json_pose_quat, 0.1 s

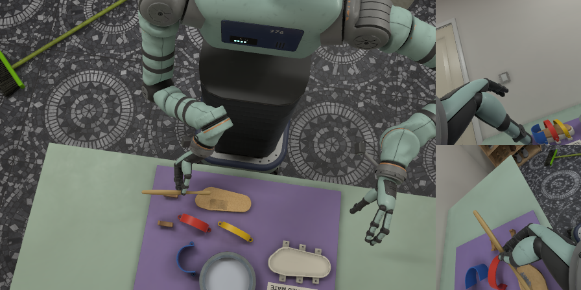R 469 -141 92, 97 6 -25, -16 -63 -76, 0, tips 14 33 104, 15 46 105, 4 44 105. L 506 280 221, 71 -41 -57, -68 -19 -71, 81, tips 13 10 103, 18 -89 104, 3 -89 105. Base. Camera 642 -23 1170, -27 -4 -96, -15 99 0
{"right": {"position": [0.469, -0.141, 0.092], "rotation": [0.283, -0.723, 0.323, -0.542], "gripper": 0.000, "thumb": [0.014, 0.033, 0.104], "index": [0.015, 0.046, 0.105], "middle": [0.004, 0.044, 0.105]}, "left": {"position": [0.506, 0.280, 0.221], "rotation": [0.116, -0.628, 0.627, -0.446], "gripper": 0.081, "thumb": [0.013, 0.010, 0.103], "index": [0.018, -0.089, 0.104], "middle": [0.003, -0.089, 0.105]}, "base": [0.000, 0.000, 0.000]}

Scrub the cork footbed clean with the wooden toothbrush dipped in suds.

{"right": {"position": [0.473, -0.109, 0.103], "rotation": [0.297, -0.715, 0.340, -0.535], "thumb": [0.014, 0.051, 0.097], "index": [0.017, 0.033, 0.099], "middle": [0.003, 0.041, 0.103]}}
